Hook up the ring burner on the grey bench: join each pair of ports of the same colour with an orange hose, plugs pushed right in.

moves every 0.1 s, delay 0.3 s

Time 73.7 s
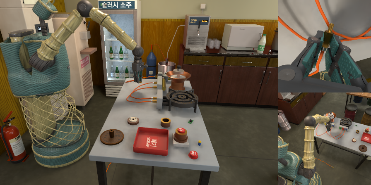C525 R498631605500600499432500427015e403501623

R518500524500482499500
R518500525500482500500
R519501525500482500500
R523504528501482500500
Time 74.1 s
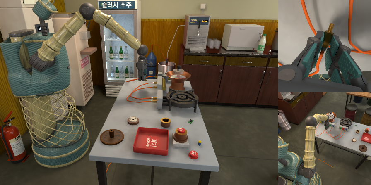C525 R507631616501600500454500411015e407505623

R525507530501484500500
R523515523500490499500
R518522514500496499500
R512520506
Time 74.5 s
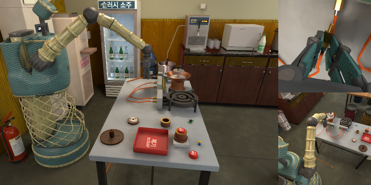C525 R518633629500600500483500401015e414515624

R508513501
R504505500
hold
hold
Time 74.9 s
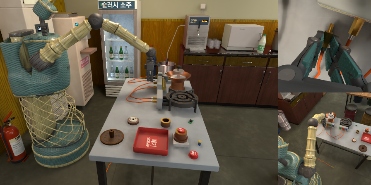C525 R525641632500600500487500401015e420523625

R503500501
R507500502
R508501501
R508500500
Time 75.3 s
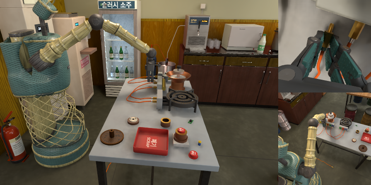C525 R525641632501600500487500401015e420523625

R507499500
R508499500
R509500499
R510500499500500499500
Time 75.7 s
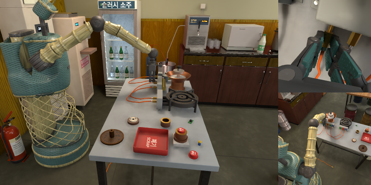C525 R528642632501600500487500401015e422526625

R512500498
R513500498500500498500
R514501498
R515501498
